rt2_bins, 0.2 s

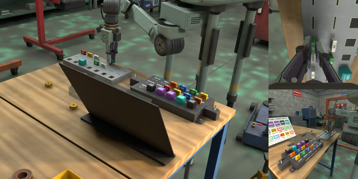R 501 -71 914, 0 0 -100, 93 37 0, 8. Base. Camera 1104 1175 1487, -45 -76 -47, -87 49 5

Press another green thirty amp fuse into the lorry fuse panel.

0 126 136 152 128 128 128 255 128 128 128
